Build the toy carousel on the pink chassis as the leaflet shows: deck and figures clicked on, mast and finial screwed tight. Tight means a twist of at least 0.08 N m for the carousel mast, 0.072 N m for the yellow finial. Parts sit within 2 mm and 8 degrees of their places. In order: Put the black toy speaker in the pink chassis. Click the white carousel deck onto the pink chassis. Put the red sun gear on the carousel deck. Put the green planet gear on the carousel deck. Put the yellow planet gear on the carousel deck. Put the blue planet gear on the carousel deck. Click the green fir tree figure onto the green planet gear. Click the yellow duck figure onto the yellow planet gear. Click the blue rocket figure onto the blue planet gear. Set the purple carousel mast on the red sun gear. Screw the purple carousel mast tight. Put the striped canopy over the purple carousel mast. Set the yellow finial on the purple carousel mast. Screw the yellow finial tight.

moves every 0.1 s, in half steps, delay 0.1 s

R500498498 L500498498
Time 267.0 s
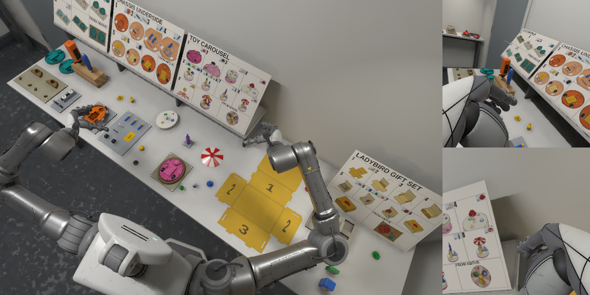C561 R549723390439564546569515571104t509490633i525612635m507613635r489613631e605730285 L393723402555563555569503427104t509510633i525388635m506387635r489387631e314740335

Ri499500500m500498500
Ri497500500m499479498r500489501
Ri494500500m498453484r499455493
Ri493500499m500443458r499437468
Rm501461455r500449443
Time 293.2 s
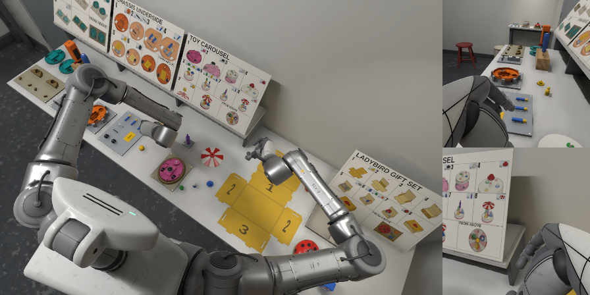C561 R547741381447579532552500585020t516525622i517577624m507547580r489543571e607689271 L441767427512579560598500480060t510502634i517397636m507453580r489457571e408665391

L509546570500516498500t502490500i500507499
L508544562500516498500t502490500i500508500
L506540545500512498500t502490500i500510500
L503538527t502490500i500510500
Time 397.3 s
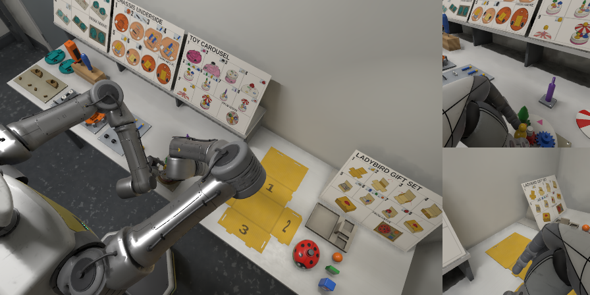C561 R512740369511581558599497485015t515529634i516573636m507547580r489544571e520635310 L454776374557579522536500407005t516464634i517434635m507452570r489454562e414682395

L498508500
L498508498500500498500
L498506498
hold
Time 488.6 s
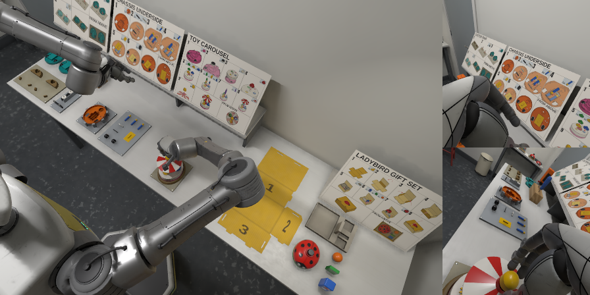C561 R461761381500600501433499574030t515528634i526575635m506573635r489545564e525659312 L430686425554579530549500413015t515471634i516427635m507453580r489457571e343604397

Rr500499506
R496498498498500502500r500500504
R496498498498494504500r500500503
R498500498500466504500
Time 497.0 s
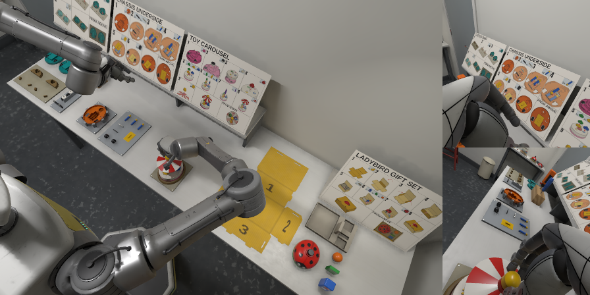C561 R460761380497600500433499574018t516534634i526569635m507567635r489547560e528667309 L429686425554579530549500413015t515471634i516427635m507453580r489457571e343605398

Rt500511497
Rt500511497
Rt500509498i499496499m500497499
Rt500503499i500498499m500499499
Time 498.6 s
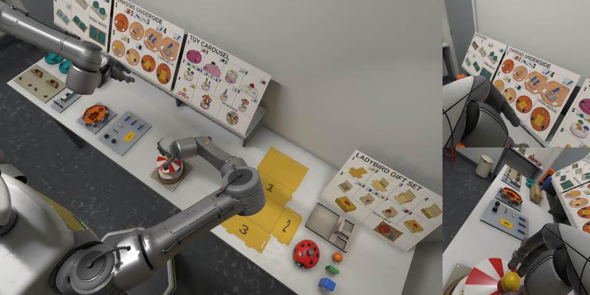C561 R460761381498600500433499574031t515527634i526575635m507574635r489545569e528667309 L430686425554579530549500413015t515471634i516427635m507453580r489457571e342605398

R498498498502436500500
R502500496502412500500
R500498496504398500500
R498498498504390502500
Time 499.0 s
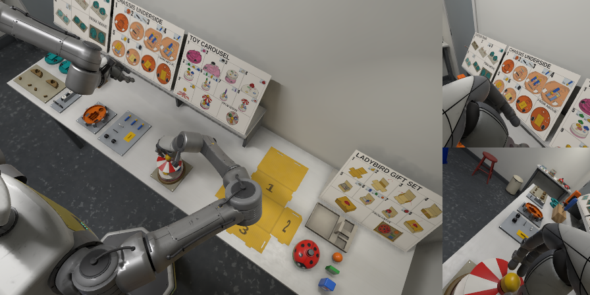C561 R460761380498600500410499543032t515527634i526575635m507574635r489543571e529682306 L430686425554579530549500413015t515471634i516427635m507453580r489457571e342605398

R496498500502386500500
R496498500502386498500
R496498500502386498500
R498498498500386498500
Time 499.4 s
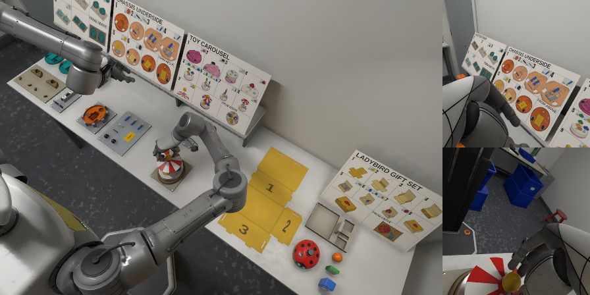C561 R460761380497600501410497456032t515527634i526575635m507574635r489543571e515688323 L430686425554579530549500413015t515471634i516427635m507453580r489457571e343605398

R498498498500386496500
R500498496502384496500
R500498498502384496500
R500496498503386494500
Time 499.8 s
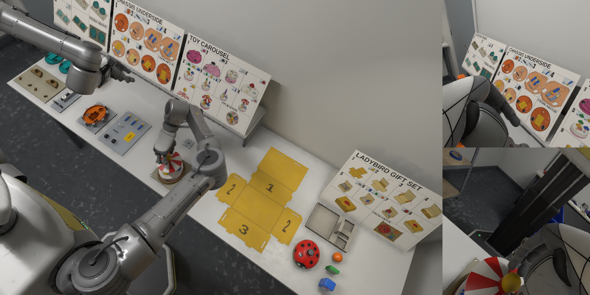C561 R460761380495600501471499404032t515527634i526575635m507574635r489543571e500683337 L430686425554579530549500413015t515471634i516427635m507453580r489457571e342605398

R500496498503386494500
R500498496504386497500
R502498496504384497500
R502496498504384497500
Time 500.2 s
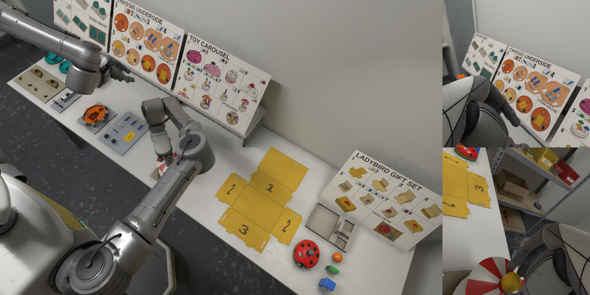C561 R460761380496600500541502409032t515527634i526575635m507574635r489543571e493676342 L429686425554579530549500413015t515471634i516427635m507453580r489457571e342605398

R502496498502386496500
R502498498502386496500
R502498498504386499500
R502496498504386500500e524454483
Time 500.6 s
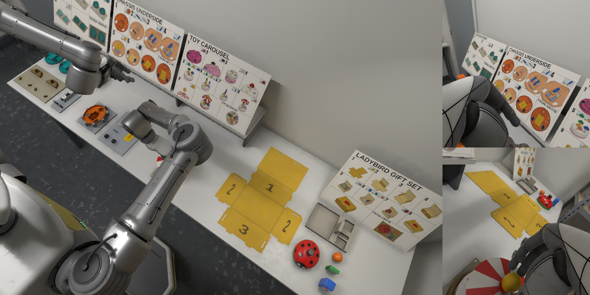C561 R460761380497600500598502478032t515527634i526575635m507574635r489543571e492662343 L429686425554579530549500413015t515471634i516427635m507453580r489457571e343605398

R500496496504388500500
R500496496504388499500
R500496498504388499500
R500498498504388500500
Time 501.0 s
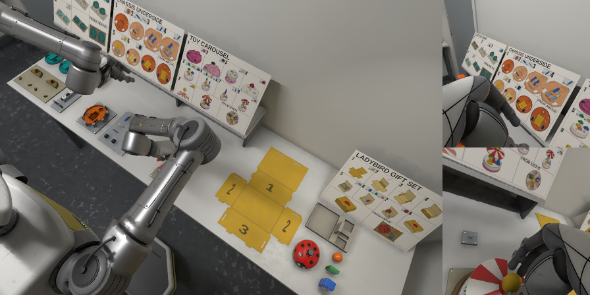C561 R460761380498600500582502556032t515527634i526575635m507574635r489543571e499653337 L430686425554579530549500413015t515471634i516427635m507453580r489457571e342605398

R500498498504386502500
R500498496504386502500
R502496496504388502500e531454460
R502496496504404502500e520464470
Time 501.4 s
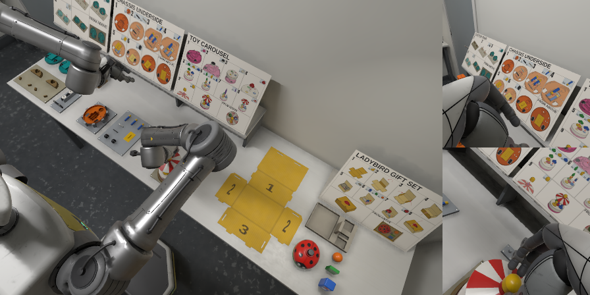C561 R460761381498600499525501597032t515527634i526575635m507574635r489543571e507646330 L430686425554579530549500413015t515471634i516427635m507453580r489457571e342605398

R502496496502446502500
hold
hold
hold
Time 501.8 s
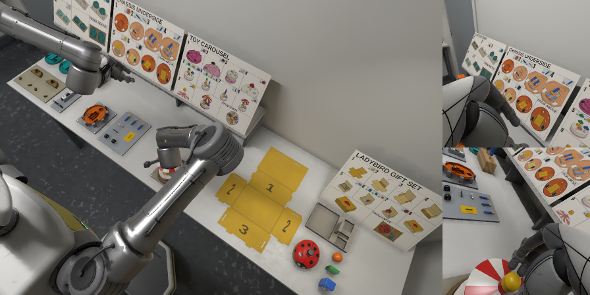C561 R460761380498600500480500598032t515527634i526575635m507574635r489543571e509641326 L430686425554579530549500413015t515471634i516427635m507453580r489457571e342605398

hold
hold
R500498500
hold
hold
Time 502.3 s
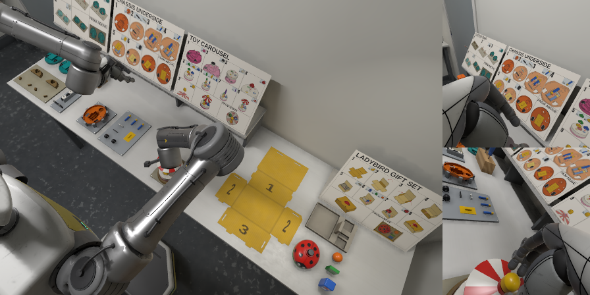C561 R460761380497600500481500598032t515527634i526575635m507574635r489543571e509641326 L430686425554579530549500413015t515471634i516427635m507453580r489457571e342605398

hold
Rt501504500i500498500m500498500
Rt501506500i500496500m500495500
hold
Rt500500499i500496500m500495500
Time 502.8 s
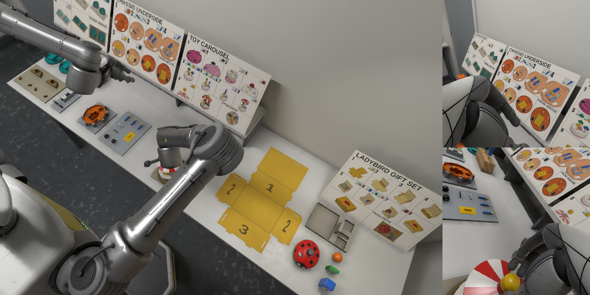C561 R460761381497600500481500598026t515530634i526573635m507572635r489543571e509641326 L430686425554579530549500413015t515471634i516427635m507453580r489457571e342605398

Rt500499500i500496500m500495500
Ri500496500m500495500
Ri500496500m500495500
Ri499496500m500501500
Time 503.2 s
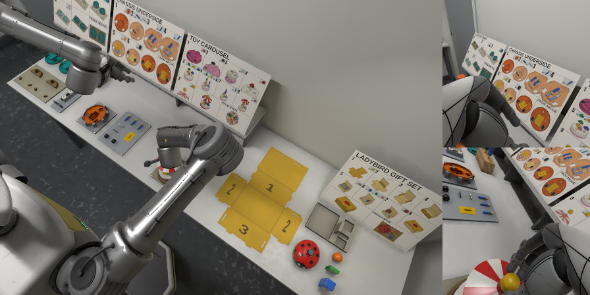C561 R460761381497600500481500598021t515529635i526567635m507565636r489543571e509641326 L430686425554579530549500413015t515471634i516427635m507453580r489457571e342605398

Rt500503499i499500500m500499499
Rt501508498i499499499m500497498
Rt501511498i499497499m500494499r500500497
Rt501510498i500496499m500495498
R498500498t500509498r500500497
Rt500509498r500500497
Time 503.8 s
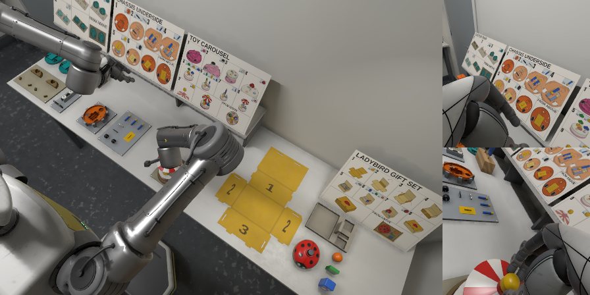C561 R460761381497600500481500598019t515531634i525567635m507565636r489544569e509641326 L430686425554579530549500413015t515471634i516427635m507453580r489457571e342605398

R498502498500516500500t500509498i499496499r500500497
R500502498500558500500t500510498m499495499r500500497
R500502496498596500500t501511497i499495498m499494498r500501497
R500502496498612500500t501512497r500501497e471554541
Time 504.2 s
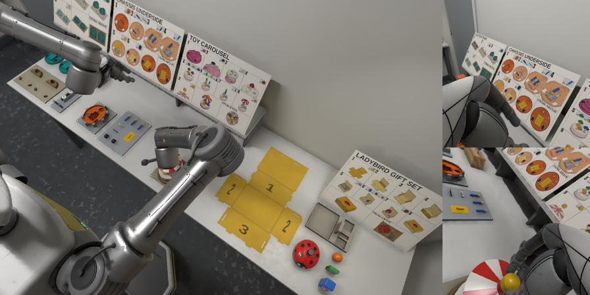C561 R460761381497600500508500600019t515530634i526566635m507565635r489544564e510648327 L430686425554579530549500413015t515471634i516427635m507453580r489457571e342605398

R498502498496614498500t501512497r500501497
R498500500496614498500t500512497r500501498
R498502498496616498500t500512497
R500502496498616498500t500512497r500502499
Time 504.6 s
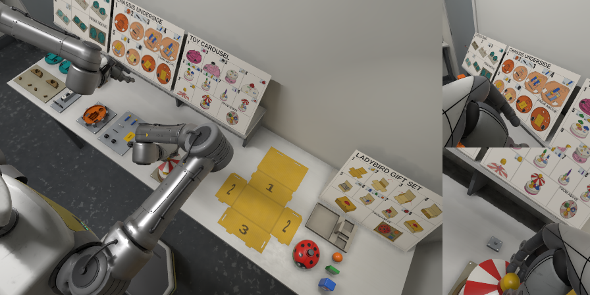C561 R460761381497600500578503563018t515531634i526566635m506564635r489545561e501657337 L429686425554579530549500413015t515471634i516427635m507453580r489457571e342605398

R500502496498614500500t500512497
R500500498496614500500t500512497
R500500498496614500500t500512497
R500502496496614500500t500512497
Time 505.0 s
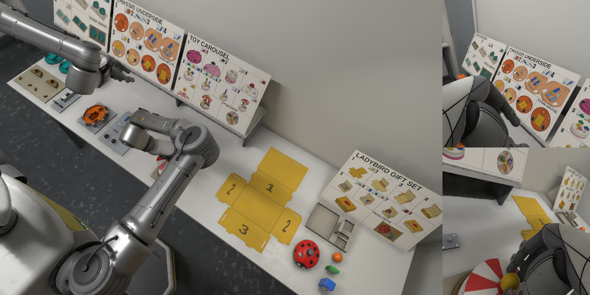C561 R460761381497600501600503496018t515531634i526566635m506564635r489547560e496666341 L430686425554579530549500413015t515471634i516427635m507453580r489457571e342605398

R500502496496614500500t500512497e481542510
R502502496496616500500t500512497
R502500498498616500500t499512497
R502502498498616500500t499512497
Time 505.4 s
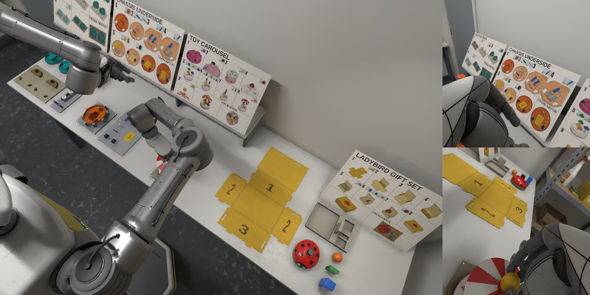C561 R460761380498600500557501418018t515531634i526566635m506564635r489547560e493678342 L429686425554579530549500413015t515471634i516427635m507453580r489457571e342606397

R504502499498614502500t499512497e527546477
R504502497498614502500t499512497
R502500496498614502500t499511497
R502502496498616502500t499511497
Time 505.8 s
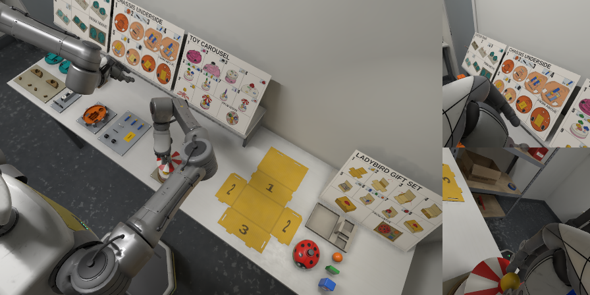C561 R460761381498600500490500401018t515531634i526566635m506564635r489547560e498684338 L430686425554579530549500413015t515471634i516427635m507453580r489457571e342605398

R504502499498616502500t499511497
R504500497498616502500t499511497
R502500496498614502500t498511497i499494499
R502500496498616502500t498510497
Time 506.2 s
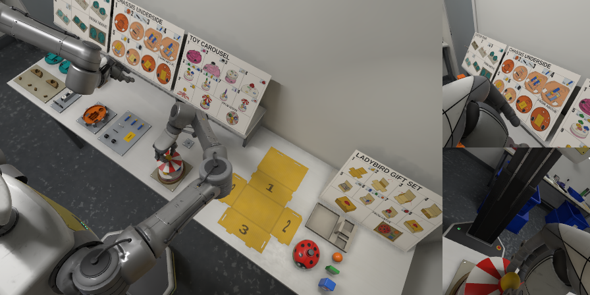C561 R460762381499600500415499448018t515532634i526567635m506564635r489547560e516692321 L430686425554579530549500413015t515471634i516427635m507453580r489457571e342605398

R502500496500616502500t498510497
R502500496500616502500t498511497
R502500498500610502500t498511497
R500500498500600502500t498511497e532436468
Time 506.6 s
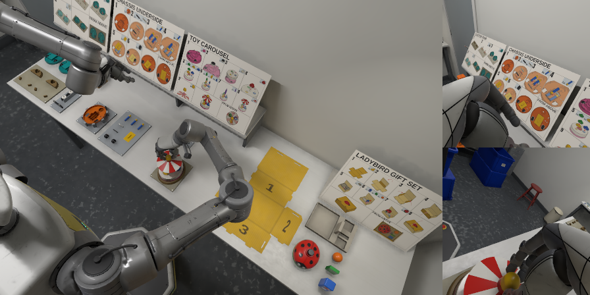C561 R460762381499600499404499527018t515532634i526566635m506564635r489547560e528688306 L430686425554579530549500413015t515471634i516427635m507453580r489457571e342605398

R498500498500590502500t498511497e511378509
R498498498502564502500t498511497e492376533
R500498498502530502500t498511497
Rt498511497
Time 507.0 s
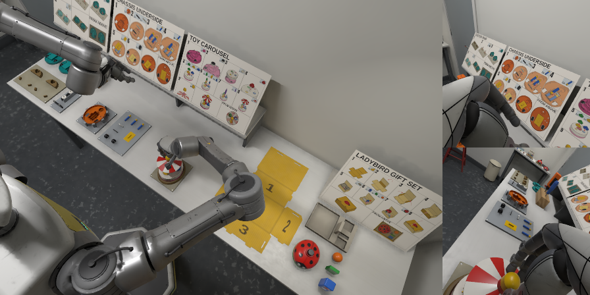C561 R460762381498600500432499573018t515531634i526566635m506564635r489547560e528667309 L430686425554579530549500413015t515471634i516427635m507453580r489457571e343605398

Rt497509498i499495498m501496498
Rt497510497
Rt499505499i499498499m500498499
Rt500501500i500500501m499500500
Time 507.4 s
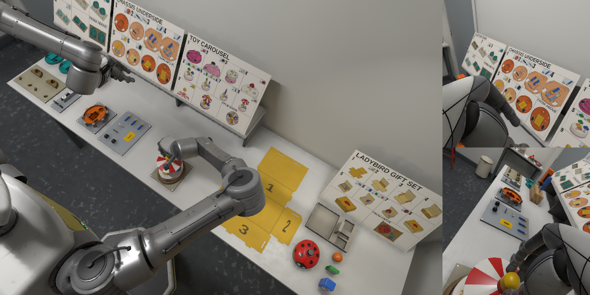C561 R460762381497600500433498574018t515531634i526566635m507564635r489547560e528668309 L430686425554579530549500413015t515471634i516427635m507453580r489457571e343605398

Rt500499500m499500500
Rt500499500i500501500m500501500
Rt500499500m500501500
Rt500499500i500502499m500502500
Rt499495500i500506500m500506500r500499501
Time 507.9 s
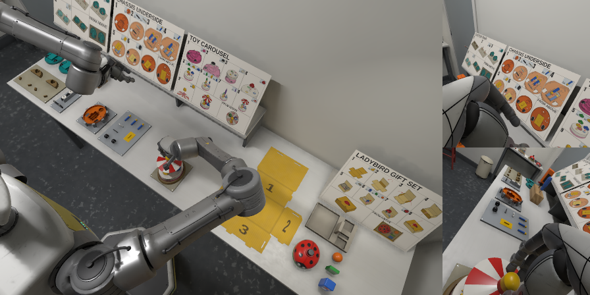C561 R460762381497600500432498574022t515529634i526568636m506566635r489547560e528668309 L430686425554579530549500413015t515471634i516427635m507453580r489457571e342605398

Rm500508500r500498505
Rt500498500r500497507
Ri499501500r500498507
Rt500502500r500499506
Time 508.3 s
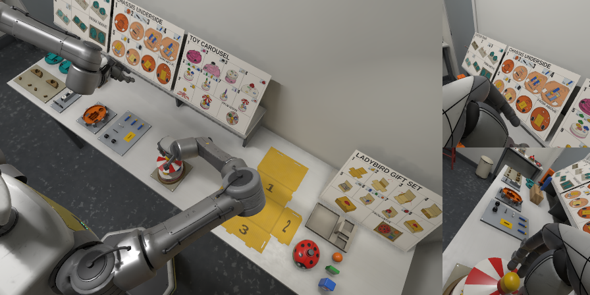C561 R460762381497600500432498574032t514525634i526574636m506574635r489544566e528668309 L430686425554579530549500413015t515471634i516427635m507453580r489457571e342605398

R499496496m501500500
R498496498500480498500
R498496498502446498500
R500500496502420500500
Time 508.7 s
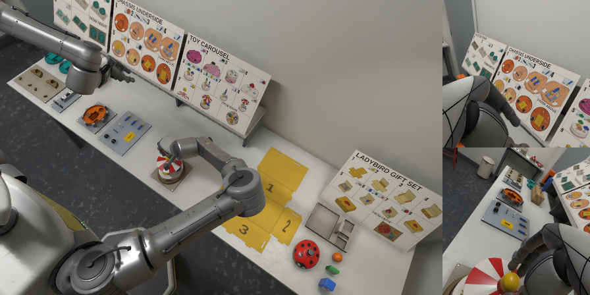C561 R460761381498600500429499570031t515527634i525574636m507574635r489543571e529670308 L430686425554579530549500413015t515471634i516427635m507453580r489457571e342605398

R500500496502406502500
R498498498502398502500
R496498500502392500500
R496498500502390498500
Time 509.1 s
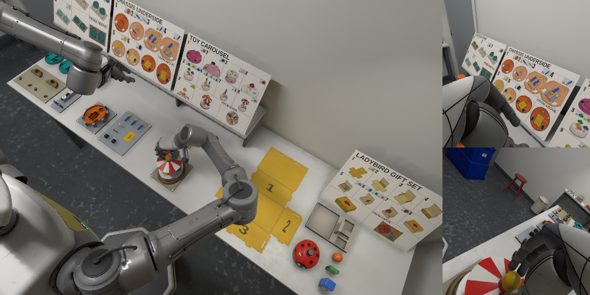C561 R460761380497600501401497514031t515527634i525574636m507574635r489543571e526687309 L430686425554579531549500413015t515471634i516427635m507453580r489457571e342605398

R496498500502392498500
R498498498500392498500
R498498498500392496500
R498496498502392496500
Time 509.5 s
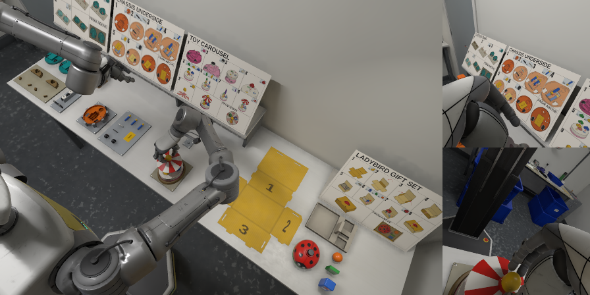C561 R460762380496600501426497433031t515527634i525574636m507574635r489544571e509687329 L430686425554579530549500413015t515471634i516427635m507453580r489457571e343605398

R498496498502392496500
R500498498503392494500
R500498498503392494500
R500498498502392496500
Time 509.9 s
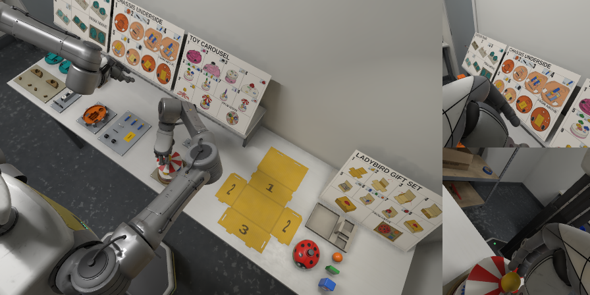C561 R460762380496600501485500401031t515527634i525574636m507574635r489544571e499683337 L430686425554579530549500413015t515471634i516427635m507453580r489457571e343605398

R502498498502392496500
R502496496502400496500
R502496496502438496500
hold
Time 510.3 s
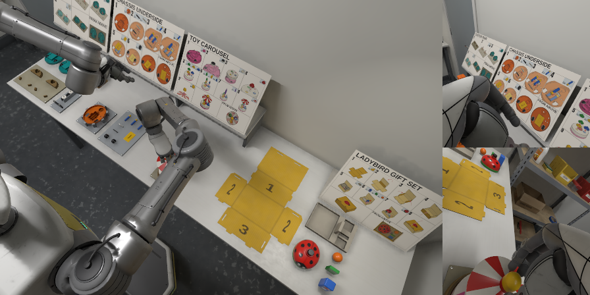C561 R460761380497600500562502421031t515527634i525574636m507574635r489544571e492673343 L429686425554579530549500413015t515471634i516427635m507453580r489457571e343605398

hold
hold
hold
Rt500502500i500497500m500498500
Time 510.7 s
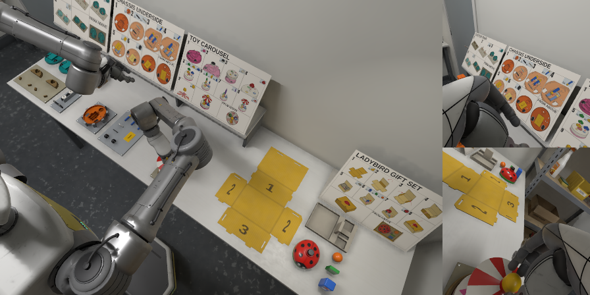C561 R460761380497600500564502423031t515527634i525574636m507574635r489544571e491673343 L430686425554579530549500413015t515471634i516427635m507453580r489457571e343605398

Rt501505500i500494500m500495500
hold
Rt501504500i500494500m500495500
Rt500499500i500494500m500495500
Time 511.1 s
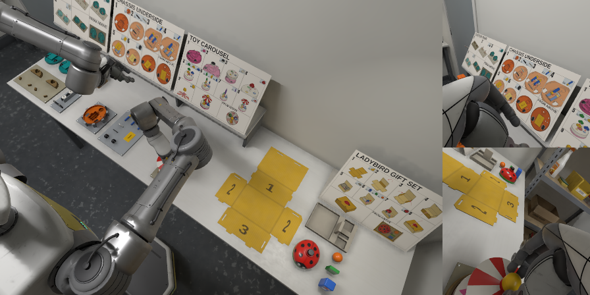C561 R460761380498600500564501423022t515531634i525569636m507570635r489544571e491673343 L429686425554579530549500413015t515471634i516427635m507453580r489457571e343605398

Rt500501500i500499500m500499500
Rt501510497i499497498m499497498r500500499
Rt502519494i499494497m499494497r500500497
Rt502522493i499490497m499491496
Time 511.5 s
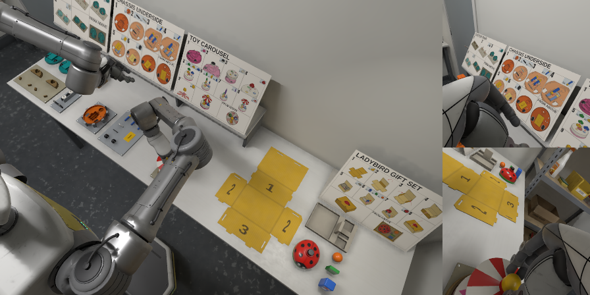C561 R460761380498600500564502423020t515532634i525567635m507568635r489544570e491673343 L430686425554579530549500413015t515471634i516427635m507453580r489457571e343605398

R500498498t502520494i499489497r500500497
R500500498500508500500t501519494m500490496r500500497
R500500496500548500500t501519494r500500497
R500500496498588500500t501519494r500500497
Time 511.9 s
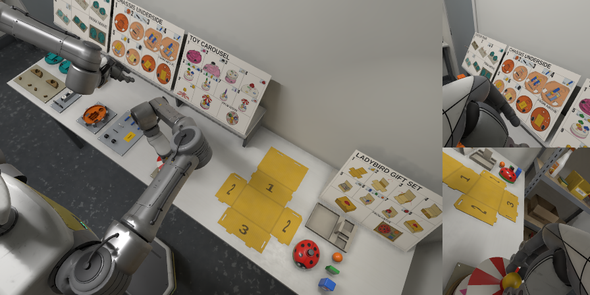C561 R460762380498600500560501420017t516533634i526566635m507568635r489544566e492675343 L429686425554579530549500413015t515471634i516427635m507453580r489457571e343605398

R502500498498608502500t501519494r500501497
R502500498498612502500t501519494r500501497
R502498496498612500500t501519494
R500500496498612500500t501519494r500501498
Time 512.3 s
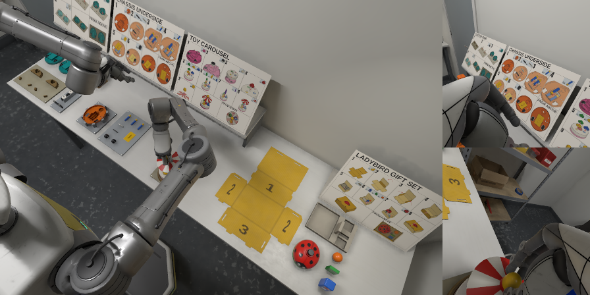C561 R460762381498600500488499401017t516533634i526566635m507568635r489545562e499684337 L430686425554579530549500413015t515471634i516427635m507453580r489457571e343605398

R500500496500612502500t501519494
R500498496500614502500t501519494r500502499
R500498496500614502500t501519494
R500498496500608502500t501519494
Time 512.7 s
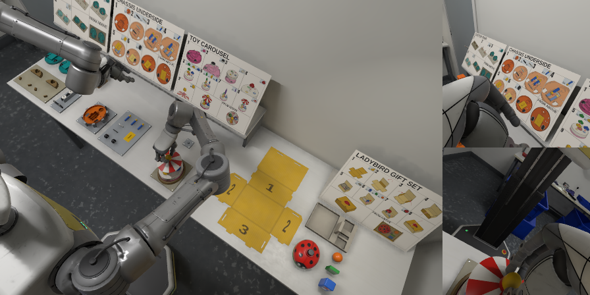C561 R460762380499600500426499433017t516533634i526566635m507568635r489546561e510688328 L430686425554579530549500413015t515471634i516427635m507453580r489457571e342605398

R500498496500592502500t501519494
R500498498502574502500t501519493
R500498500502566502500t501519494e538494450
R500498498502564502500t501519494
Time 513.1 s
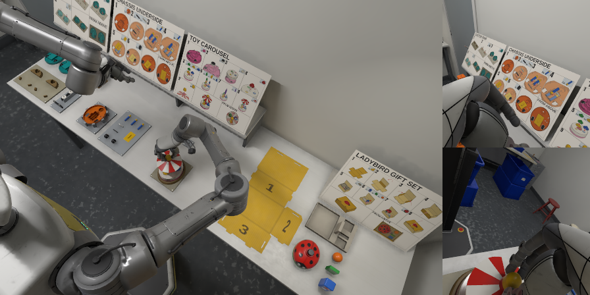C561 R460762380499600499400499493017t516533634i527565635m507568635r489547560e522690313 L430686425554579530549500413015t515471634i516427635m507453580r489457571e342605398

R500498498500564502500t501519494
R500498498500558502500t501519494
R500498500502538500500t501520494i497492497m499488495
Rt501519494m499487495
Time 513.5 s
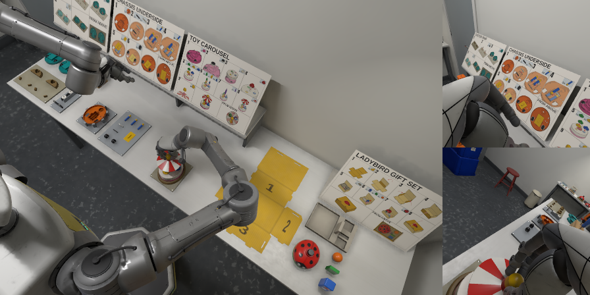C561 R460762380498600499407498536015t516534633i526562634m507569635r489547560e528686306 L430685425554579530549500413015t515471634i516427635m507453580r489457571e342605398

Rt501519494
R500500498t501519494
Rt500513496i499496499m500490497
Rt500504499i500499500m500497499
Rt500499500i500501500m500500499
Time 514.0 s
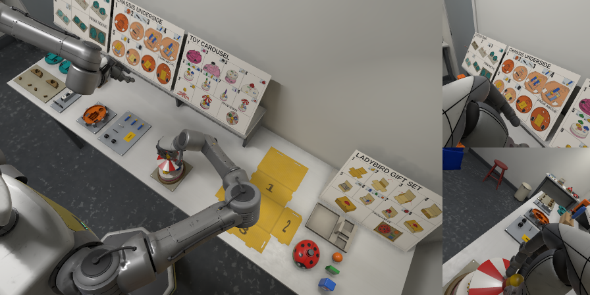C561 R460762380497600500409498542015t516534634i525562634m506569635r489547560e529685305 L430686425554579530549500413015t515471634i516427635m507453580r489457571e342605398

Rm500501500
Rt500499500i500501500
Ri500501500m500501500
Rt499497500i500504500m500503500
Rt499495500i500510501m500504500r500498503
Ri500512501m500504500r500497507
Ri500510501m500501500r500497507
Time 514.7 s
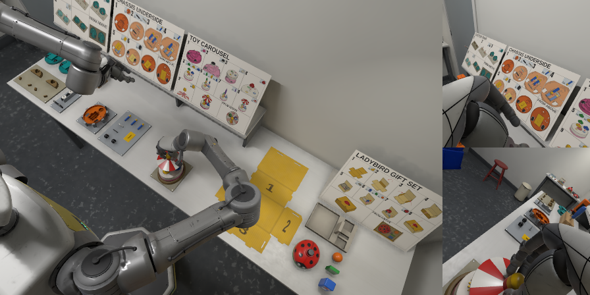C561 R460762380498600500409498542027t515530634i526570635m506574635r489545562e529685305 L430686425554579530549500413015t515471634i516427635m507453580r489457571e342605398

Ri500503501m500499500r500499506
Ri500499500r500500504
hold
hold
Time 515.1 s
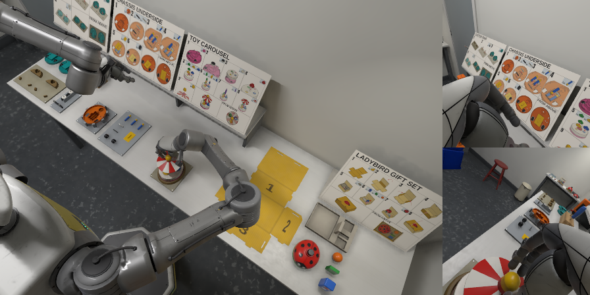C561 R460762380498600500409498542030t515528634i526574635m506574635r489544570e529685305 L430686425554579530549500413015t515471634i516427635m507453580r489457571e342605398

R500494498r500500501
R500472498
R501450494
R503442476
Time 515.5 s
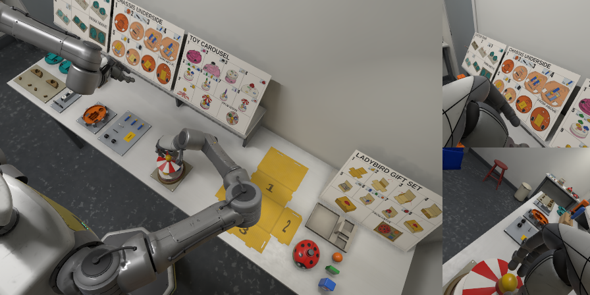C561 R460758380498600500409498542030t515528634i526574635m506574635r489544571e529683305 L430686425554579530549500413015t515471634i516427635m507453580r489457571e342605398

R505450456
R510460433
R515468415
R518470405
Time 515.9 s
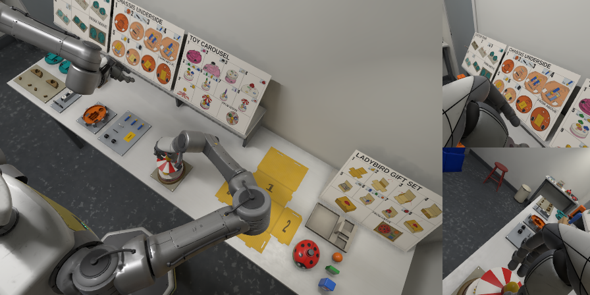C561 R462749370498600501409498542030t515528634i526574635m506574635r489544571e534675298 L430686425554579530549500413015t515471634i516427635m507453580r489457571e342605398

R518472403
R518474403
R515476409
R507484442
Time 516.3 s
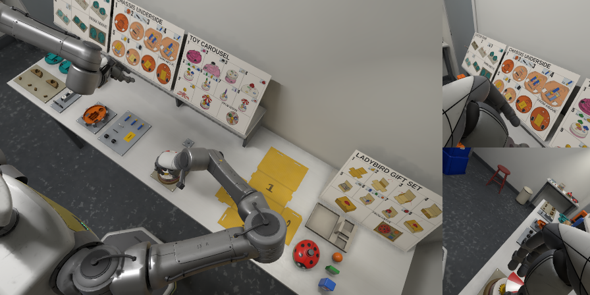C561 R466743349498600501409498542030t515528634i526574635m506574635r489544571e541667276 L430686425554579530549500413015t515471634i516427635m507453580r489457571e342605398

R501494476
hold
hold
hold
